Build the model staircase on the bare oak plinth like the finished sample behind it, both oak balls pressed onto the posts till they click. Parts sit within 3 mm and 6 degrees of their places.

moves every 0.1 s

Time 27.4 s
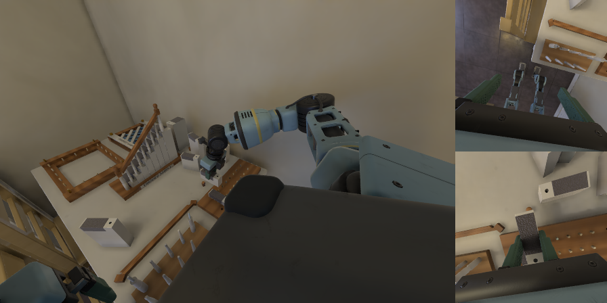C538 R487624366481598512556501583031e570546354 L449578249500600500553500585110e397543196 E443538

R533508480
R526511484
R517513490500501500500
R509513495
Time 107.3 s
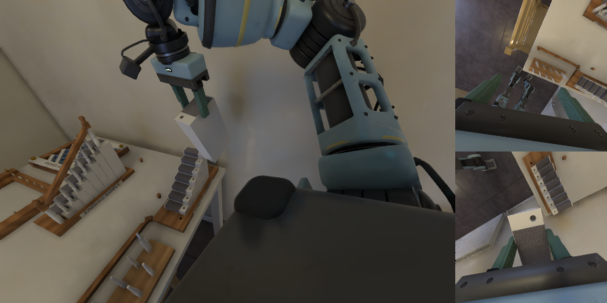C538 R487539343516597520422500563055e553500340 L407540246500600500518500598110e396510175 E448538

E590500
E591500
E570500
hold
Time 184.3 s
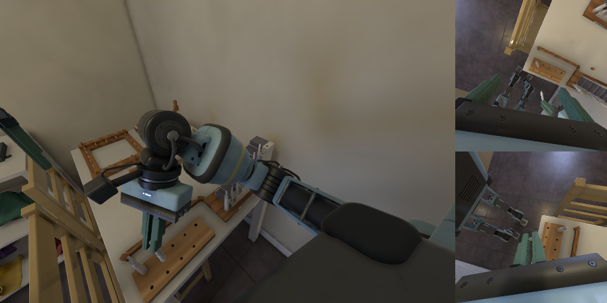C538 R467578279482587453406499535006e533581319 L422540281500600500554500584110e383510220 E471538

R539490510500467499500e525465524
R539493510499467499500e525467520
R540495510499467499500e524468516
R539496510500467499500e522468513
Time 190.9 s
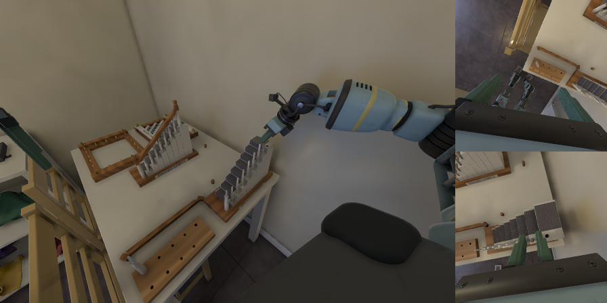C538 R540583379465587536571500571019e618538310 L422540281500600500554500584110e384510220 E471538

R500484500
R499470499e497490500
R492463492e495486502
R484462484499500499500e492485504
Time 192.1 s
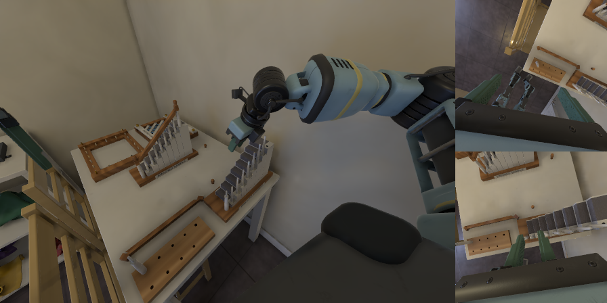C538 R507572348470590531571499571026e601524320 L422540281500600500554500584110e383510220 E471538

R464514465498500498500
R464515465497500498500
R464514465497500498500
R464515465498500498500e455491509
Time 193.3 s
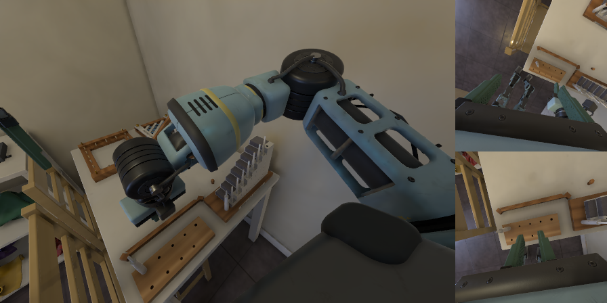C538 R458591302479596521570499571026e538518324 L422540281500600500554500584110e384510220 E471538

R464517466498500499500
R465517468499500499500
R469518472499500499500
R475519477
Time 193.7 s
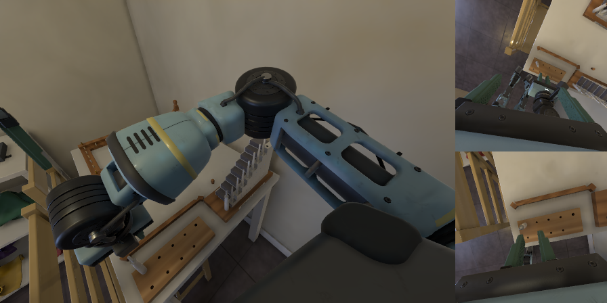C538 R445598290481596519570499571026e519524317 L422540281500600500554500584110e384510220 E471538

R483519485499499500500
R489518492
R495511497e493505496
Re499499499
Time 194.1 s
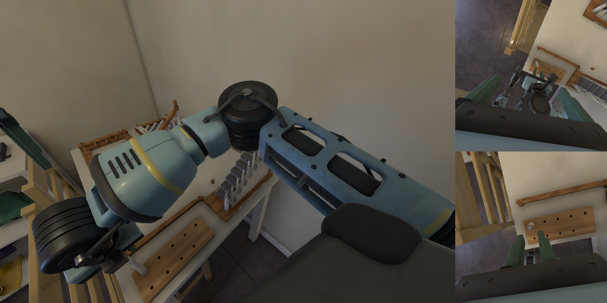C538 R439605285481597518570500572026e512529313 L422540281500600500554500584110e384510220 E471538

hold
R500500501
R499501501
R497508502500501500500
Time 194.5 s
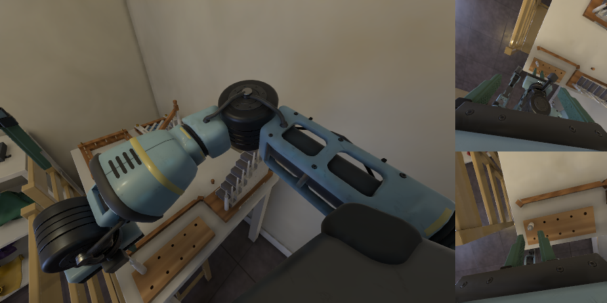C538 R439606286481596518570500572026e512529313 L422540281500600500554500584110e384510220 E471538

R494515502
R494520502500501501500
R495521502
R497520502
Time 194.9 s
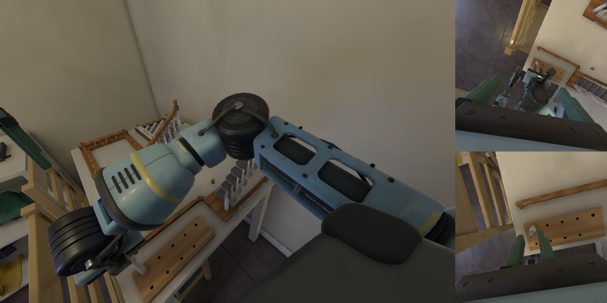C538 R436614287481596519571500571026e509534312 L422540281500600500554500584110e384510220 E471538

R498519501
R499515501
R500511500
R500506500
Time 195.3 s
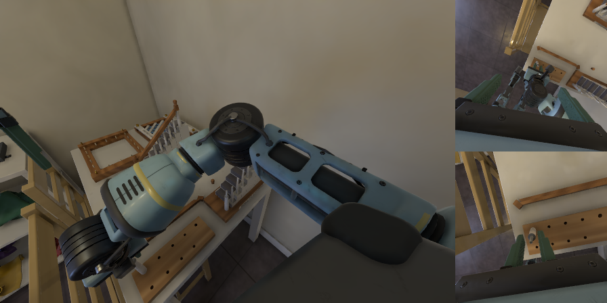C538 R436620287481596519571500571026e508538312 L422540281500600500554500584110e384510220 E471538

hold
hold
R500500500499500500474
hold
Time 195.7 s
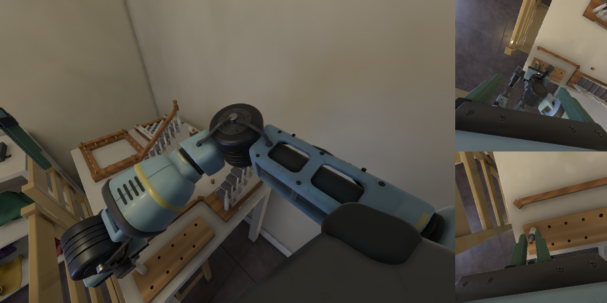C538 R436621287481596518571501571010e508539312 L422540281500600500554500584110e384510220 E471538

hold
hold
hold
hold
R501488500
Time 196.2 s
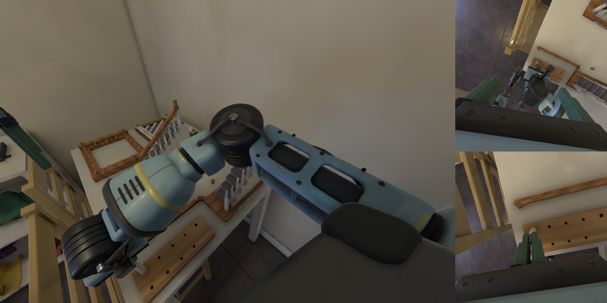C538 R436620287481597518571501571005e508539312 L422540281500600500554500584110e384510220 E471538

R502476502
R510468510500501500500
R519466517500502500500
R526466523500503500500e530474515
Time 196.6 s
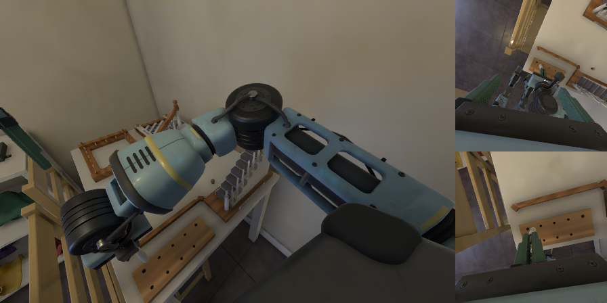C538 R442606292480596518572501569005e515531316 L422540281500600500554500584110e384510220 E471538

R530468527500504499500
R532469529500504499500
R532471530500504500500
R533472531500504500500
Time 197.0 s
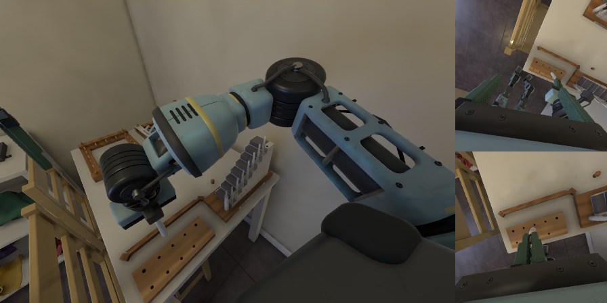C538 R456593305482596520576501565005e532522323 L422541281500600500554500584110e384510220 E471538

R534474531500504499500
R533473531500504499500e541486506
R533473530500505499500e541485503
R533473530500505499500
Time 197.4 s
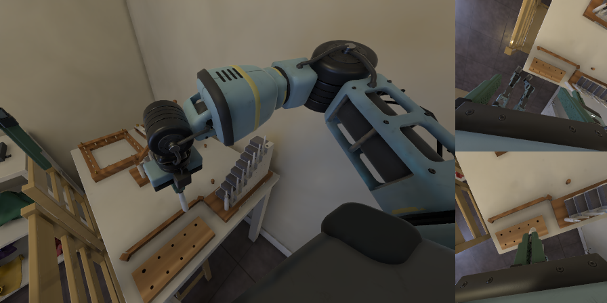C538 R471581318484596521580501560005e551516326 L422540281500600500554500584110e384510220 E471538

R533473531500505500500
R534474531500505500500
R534474531500505499500
R533474530501505499500
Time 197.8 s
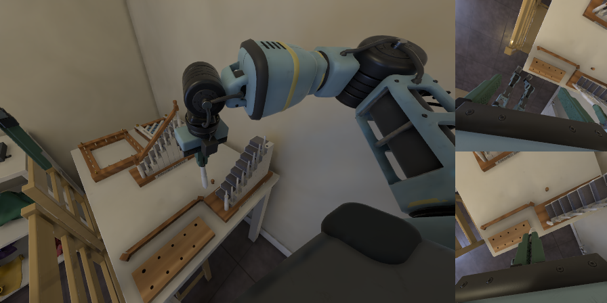C538 R484571330485597521584501554005e569514326 L422540281500600500554500584110e383510220 E471538

R533473530501505499500e532495494
R533473531500505500500e529496493
R533473531500505500500e527498493
R534474531500505499500e524499493
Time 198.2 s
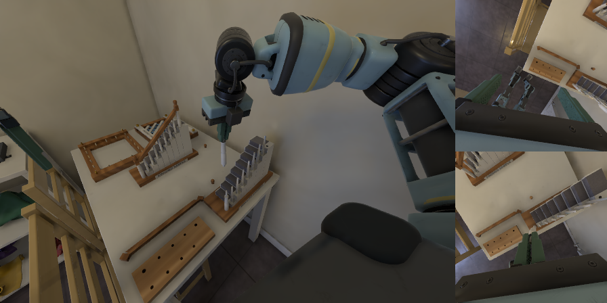C538 R501557345487596523588501547005e582513323 L422541281500600500554500584110e383510220 E471538

R533472531500505499500e521498493
R533473530500505500500e518498493
R533473530500505500500
R533473531501505499500
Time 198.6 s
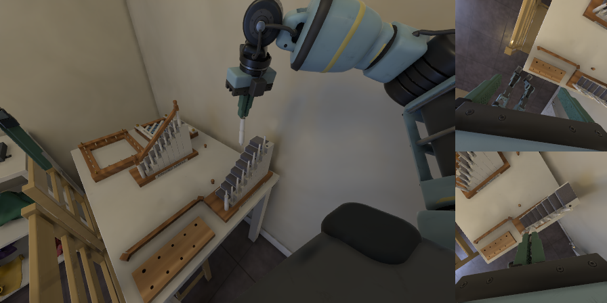C538 R516545358489597523591501541005e591512320 L422540281500600500554500584110e383510220 E471538

R533472531501505499500
R533474531500505500500
R534477531500505500500
R536483533500504500500e504497497
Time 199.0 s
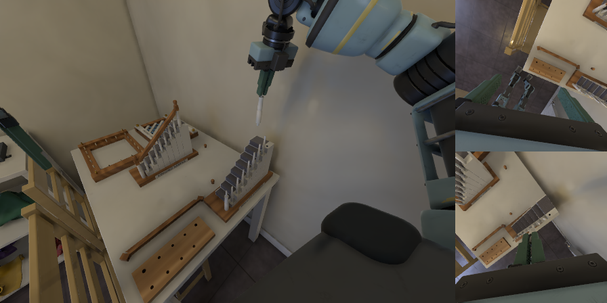C538 R532535372490597524594501534005e594512318 L422540281500600500554500584110e384510220 E471538

R536492534501504499500e504500498
R533511530501504499500e508508500
R527531524500504500500e513516501
R518542516500503500500
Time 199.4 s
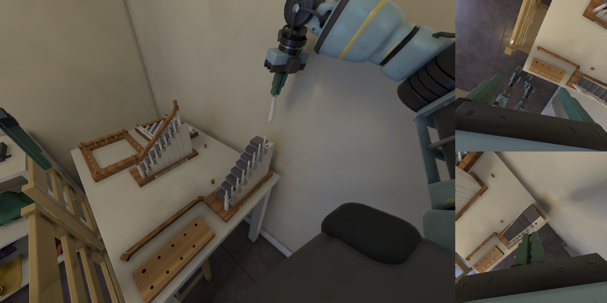C538 R544539383492597524596500529005e598515318 L422540281500600500554500584110e384510220 E471538

R509546508500502500500
R503544503501502500500
R500538501
R500530500
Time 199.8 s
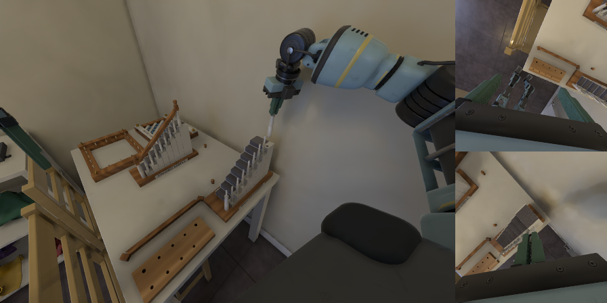C538 R547560385493596525596500526005e603523318 L422540281500600500554500584110e384510220 E471538

R500523500
R499513500
hold
R500500499
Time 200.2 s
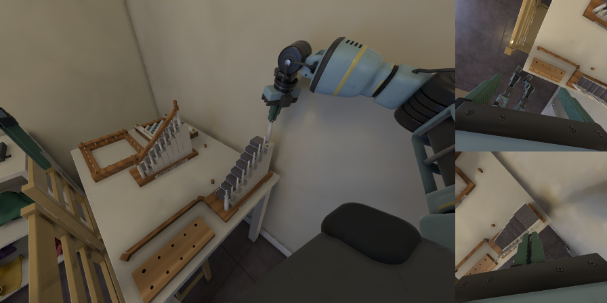C538 R546565385493596525596500526005e604526318 L422540281500600500554500584110e384510220 E471538

hold
R500501500
R500506500
R500511499
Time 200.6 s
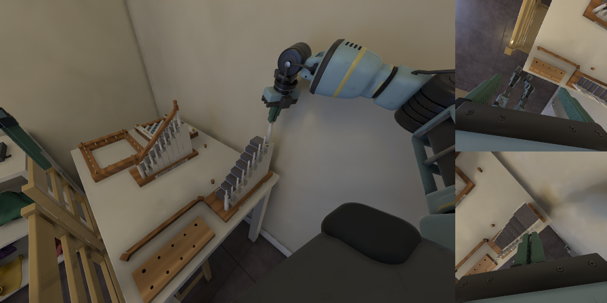C538 R546566385493596525596500526005e604526318 L422540281500600500554500584110e384510220 E471538

R500510499
R500506500e501499499
R500504500
R499503500
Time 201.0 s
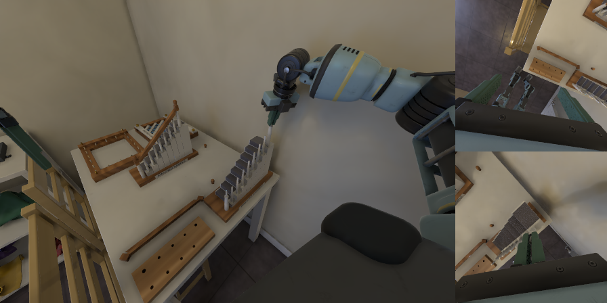C538 R546569385493596525596500526005e605527318 L422540281500600500554500584110e384510220 E471538

R500505500
R500506500
R500505500
R500504500
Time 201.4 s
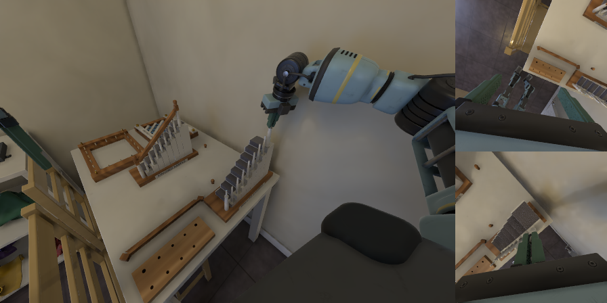C538 R546571385493596525596500526005e605527318 L422540281500600500554500584110e384510220 E471538

R500503500
R500504500
hold
hold
R500503500499500500500
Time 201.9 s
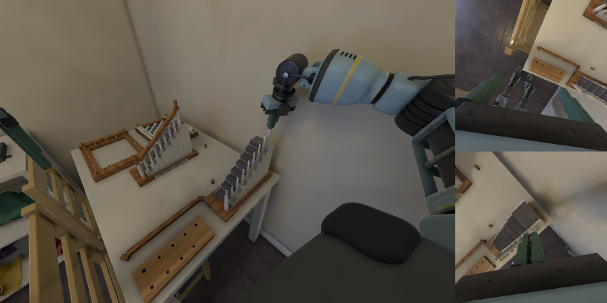C538 R546572385493596526596500526005e605528318 L422540281500600500554500584110e384510220 E471538

hold
R500503500499500500514
hold
hold
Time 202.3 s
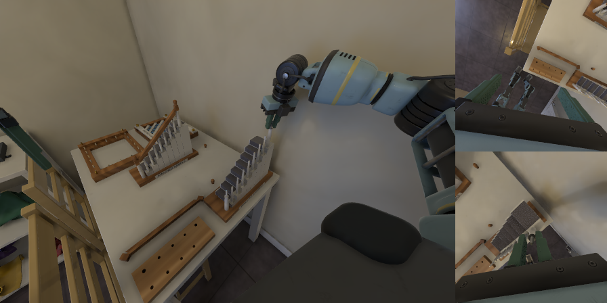C538 R546573385493597525596500526019e605528318 L422540281500600500554500584110e384510220 E471538

hold
R500497500
R500483500
R498467499501501500500
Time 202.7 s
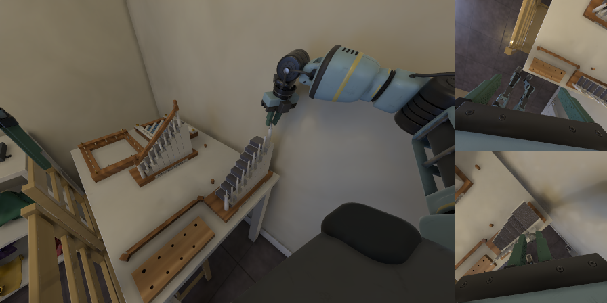C538 R546570385493597525596500526019e605527318 L422540281500600500554500584110e384510220 E471538

R490460495501503500500
R480465489500506500500
R469486483500509500500e482485505
R461508479500510500521e482491506
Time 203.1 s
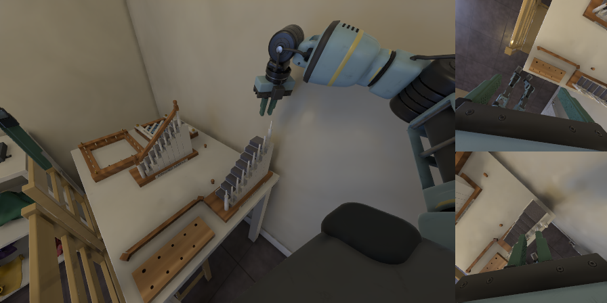C538 R536558379496596526599500516019e599521320 L422540281500600500554500584110e384510220 E471538

R458523478500510500500e478496509
R460531478500511500500e478499509
R462532479500511500500
R463533479500512500500
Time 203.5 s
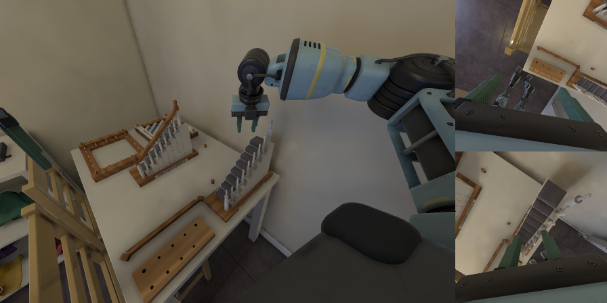C538 R518570370500596526600500499040e589520323 L422540281500600500554500584110e384510220 E471538

R463533479500513500500
R463533479500513500500
R462533479500513501500
R462533479500513501500e461506507
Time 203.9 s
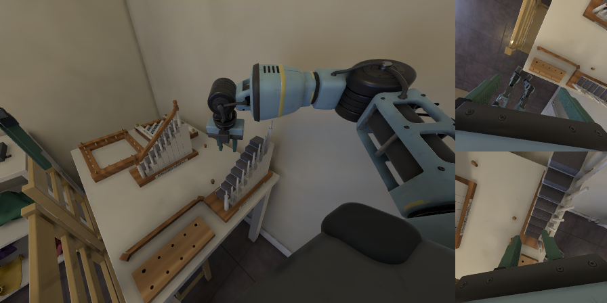C538 R501585361506597525598500479040e574522328 L422540281500600500554500584110e384510220 E471538

R463533479500513501500e458506505
R463533479500514500500
R463533479500514500500
R462531480500513501500
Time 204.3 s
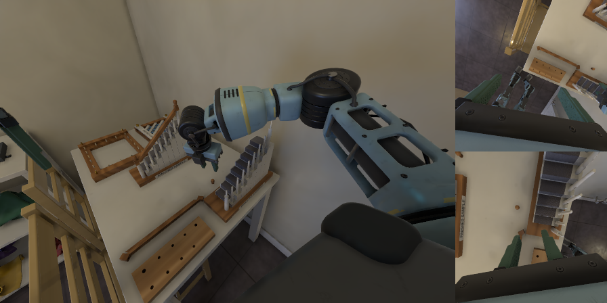C538 R485599352511597523591499459040e555527330 L422540281500600500554500584110e384510220 E471538

R462533479500512501500
R462533479500512500500
R463533479500512500500
R463533479501511501500
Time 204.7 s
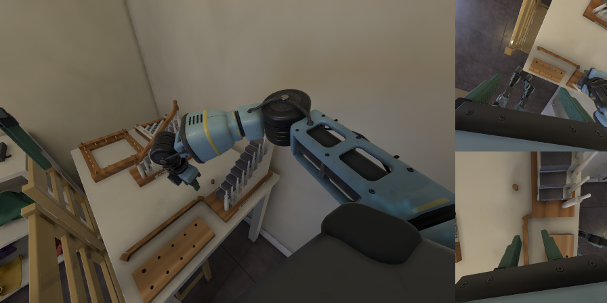C538 R468614343515597521582499443040e535536327 L422540281500600500554500584110e384510220 E471538

R464534479501511501500
R465534480500510500500
R470533484500508500500
R475531487500506501500
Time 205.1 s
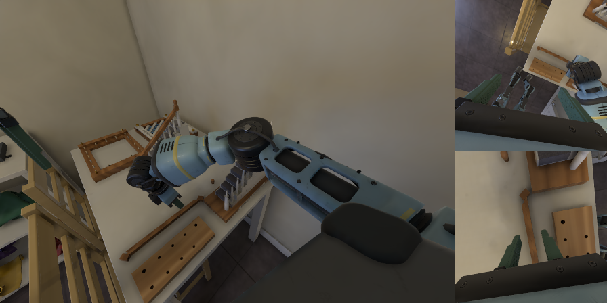C538 R454629335518597518573499432040e517549319 L422540281500600500554500584110e384510220 E471538

R484528492500504501500
R492523496500503500500
R497513499
hold
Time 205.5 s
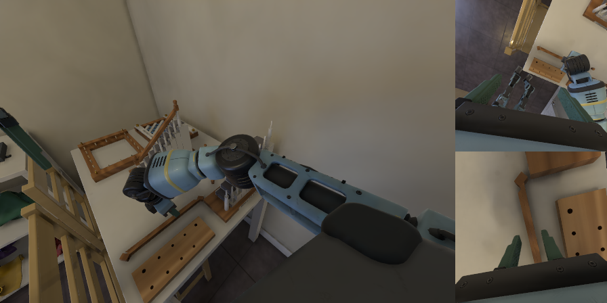C538 R450637333519597517570499429040e511556314 L422540281500600500554500584110e384510220 E471538

hold
hold
R502508502501500501500
R503517504501499501500
R504522504
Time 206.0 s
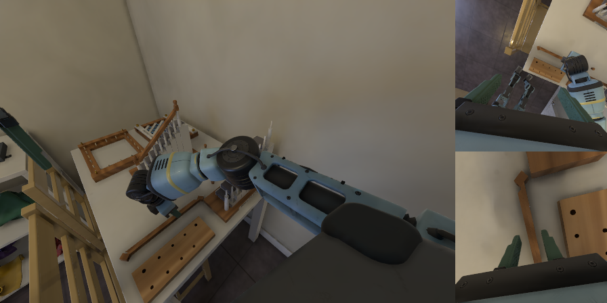C538 R451641334518597518571500430040e511558314 L422540281500600500554500584110e384510220 E471538

R503521503
R501517502
R500511501
R500506500
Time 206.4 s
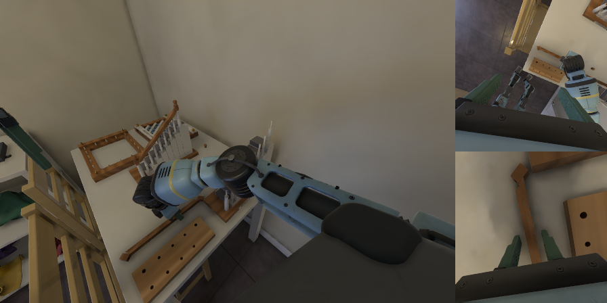C538 R452648335518597518571500430040e511563312 L422540281500600500554500584110e384510220 E471538

hold
hold
R500499500500500501460
hold
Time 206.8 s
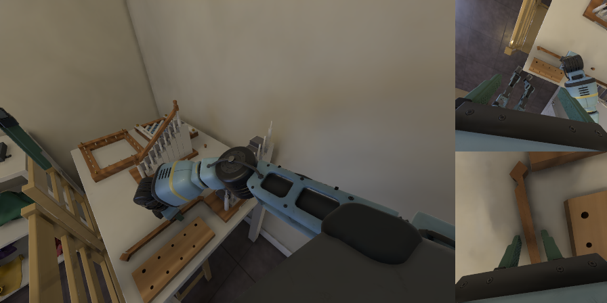C538 R452649335517597519571501430033e511563312 L422540281500600500554500584110e384510220 E471538

hold
hold
hold
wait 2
R500490499e500489502
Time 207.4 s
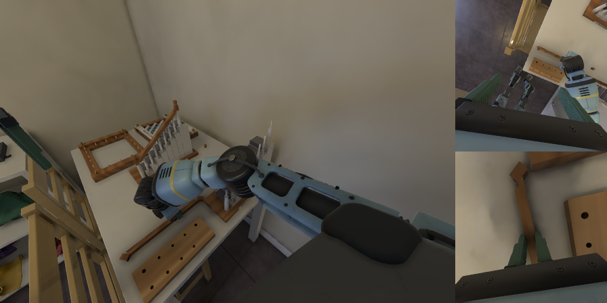C538 R452649335517597519571501430017e511563312 L422540281500600500554500584110e384510220 E471538

R500479499500499500500e502481506
R502467498501498500500e507475511
R505460495500498499500
R508454491500497500500
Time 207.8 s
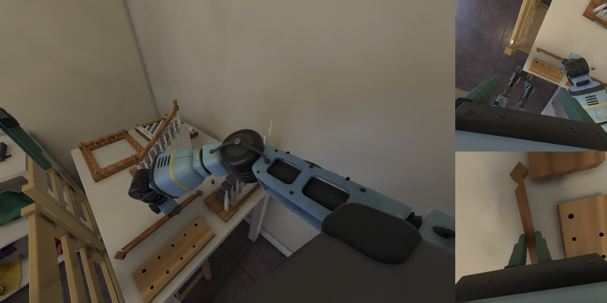C538 R452638334517597520573502431017e514553316 L422540281500600500554500584110e384510220 E471538

R511454486500497500500
R515457481500497499500
R518460476499496499500
R521465471499496499500
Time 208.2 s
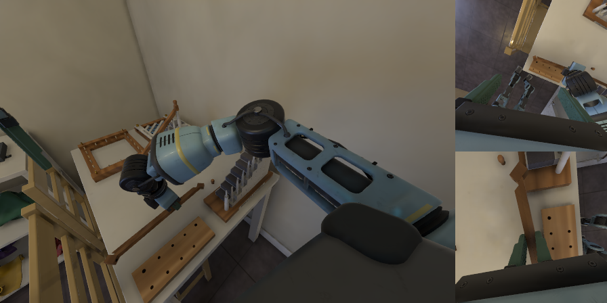C538 R458616326516597521577501436017e522538322 L422540281500600500554500584110e384510220 E471538

R523468468499496500500
R526473466500496500500
R527476464500496499500e515477502
R527479463499496499500e512479500
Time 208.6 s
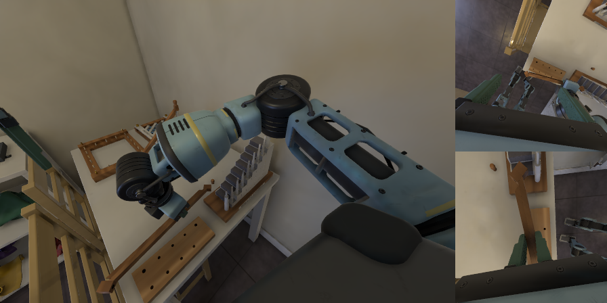C538 R469603310514597522581502441017e530527323 L422540281500600500554500584110e383510220 E471538

R527480463499496499500e512481500
R527481463499496500500e509483499
R526482465500497500500e508483497
R522484469500498500500
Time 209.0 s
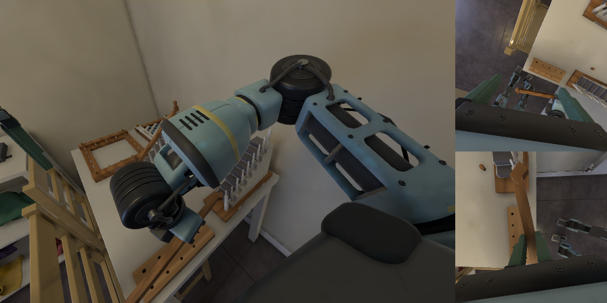C538 R480595295512597523584502446017e534519323 L422541281500600500554500584110e383510220 E471538

R519488474499499499500
R514489480499499499500
R511492485
R506496492500499500500
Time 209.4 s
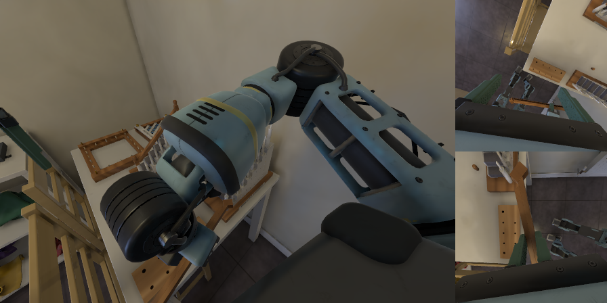C538 R487590285513597522585501447017e535515322 L422540281500600500554500584110e384510220 E471538

hold
hold
hold
Re500495498
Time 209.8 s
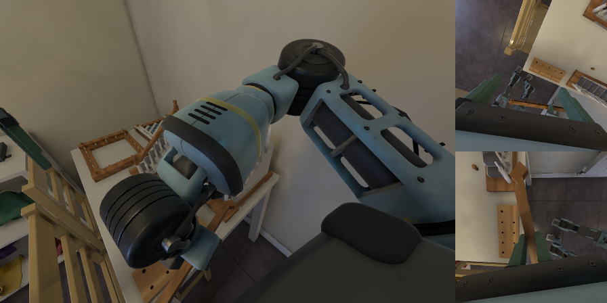C538 R488590285513597523586501448017e535515322 L422540281500600500554500584110e384510220 E471538

Re500484493
Re499473486
Re499468482
Re498468479
